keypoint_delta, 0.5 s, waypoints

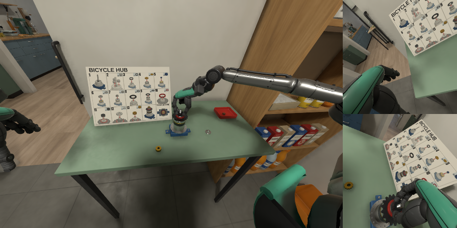R 62 316 429, 1 100 0, -86 1 50, 16, tips 15 31 124, 25 62 126, 5 62 125, -10 42 56, -22 42 51. L -354 253 178, 0 100 0, 41 0 -91, 96, tips 15 12 123, 21 -106 124, 4 -106 125, -13 -107 122, -28 -104 102. Base. Camera 447, 3 61 79, 100 -6 0

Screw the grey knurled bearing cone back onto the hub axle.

R497499499472501497532501504t506522493i497488496m500491496r499502499l500500500 L500500500 B500500500
